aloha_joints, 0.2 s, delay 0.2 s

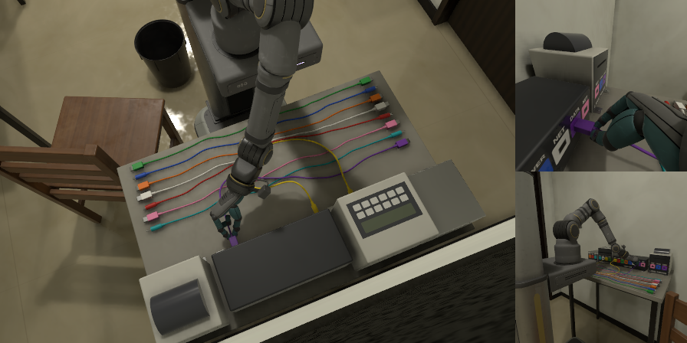R joints -11 49 -28 115 52 -25 53, 521 -207 53, 66 -6 -75, -8 -100 1, 0, tips 11 33 103, 13 48 106, 6 37 55. Torso joints 575. Base. Camera 732 -175 974, -34 8 -94, 37 93 -5
[-0.194, 0.850, -0.481, 2.001, 0.901, -0.440, 0.921, 0.00, 0.011, 0.033, 0.103, 0.013, 0.048, 0.106, 0.006, 0.037, 0.055, 0.575, 0.000, 0.000, 0.000]

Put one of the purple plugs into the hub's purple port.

[-0.116, 0.791, -0.428, 2.069, 0.702, -0.491, 1.013, 0.00, 0.013, 0.029, 0.104, 0.013, 0.049, 0.105, 0.006, 0.037, 0.059, 0.575, 0.000, 0.000, 0.000]
